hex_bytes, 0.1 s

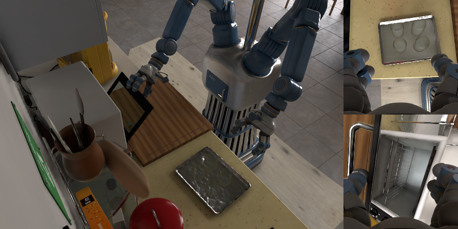R -132 784 871, -51 50 -70, -30 -86 -41, 91, tips 0 -58 115, 15 55 117, -15 55 118. L 268 789 620, -51 79 -35, -56 0 83, 89, tips 0 57 116, 15 -55 118, -15 -55 118. Camera 988, 0 73 68, 100 0 0

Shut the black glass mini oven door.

7C68D483F7B08018003D880080080080080080080080080080080080080080080036B800800800800800800800800800
